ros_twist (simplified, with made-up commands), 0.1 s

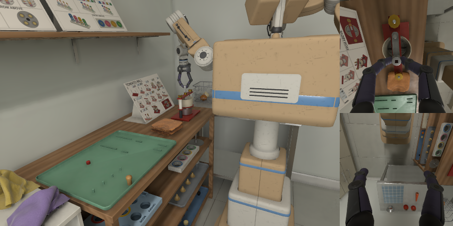R 283 15 329, 0 0 -100, 0 100 0, 126, tips 0 -74 146, 0 74 147. L 362 546 216, 9 0 -100, -4 -100 -1, 12, tips 0 15 145, 0 -14 146. Base. Camera -939 -41 518, 83 46 -33, 47 -88 -5

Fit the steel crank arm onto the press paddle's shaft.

right_twist: {linear: {x: 0.000, y: 0.000, z: 0.000}, angular: {x: 0.00, y: 0.00, z: 0.00}}
right_gripper: {position: 0.126}
right_thumb: {thumb_x: 0.000, thumb_y: 0.000, thumb_z: 0.000}
right_index: {index_x: 0.000, index_y: 0.000, index_z: 0.000}
left_twist: {linear: {x: -0.008, y: 0.001, z: -0.027}, angular: {x: 0.00, y: 0.00, z: 0.00}}
left_gripper: {position: 0.000}
left_thumb: {thumb_x: 0.000, thumb_y: 0.000, thumb_z: 0.000}
left_index: {index_x: 0.000, index_y: 0.000, index_z: 0.000}
cmd_vel: {linear: {x: 0.000, y: 0.000}, angular: {z: 0.00}}
